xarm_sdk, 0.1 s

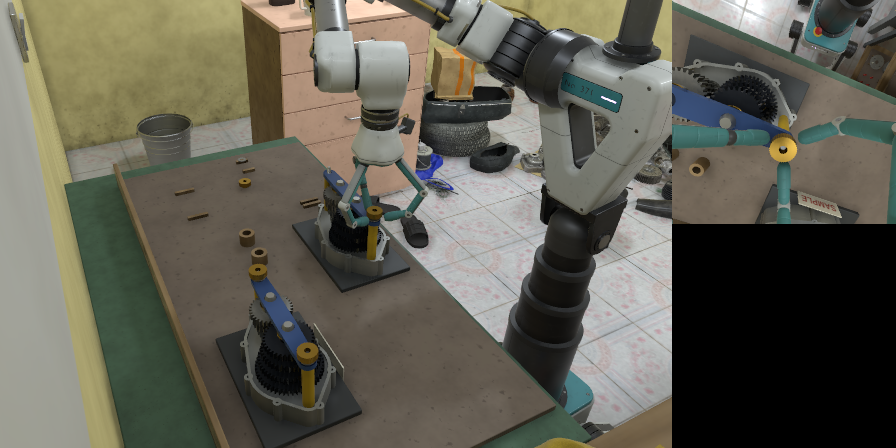R 425 -116 973, 0 0 -100, 21 98 0, 35, tips 0 -24 167, 21 12 167, -20 11 167. Base. Camera 912 560 1563, -42 -70 -57, -86 51 1
arm.set_servo_cartesian([424.5, -116.4, 973.0, -179.7, -0.2, 168.1])
arm.set_gripper_position(168)
arm.move_thumb(0.0, -24.0, 167.4)
arm.move_index(21.0, 11.7, 167.4)
arm.move_middle(-20.1, 11.4, 166.9)
base.move(0.0, 0.0, 0.0)

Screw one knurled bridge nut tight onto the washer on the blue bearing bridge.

arm.set_servo_cartesian([422.6, -117.6, 973.9, -179.8, -0.3, 169.4])
arm.set_gripper_position(148)
arm.move_thumb(0.0, -21.0, 165.9)
arm.move_index(17.0, 9.7, 165.9)
arm.move_middle(-17.1, 9.4, 165.4)
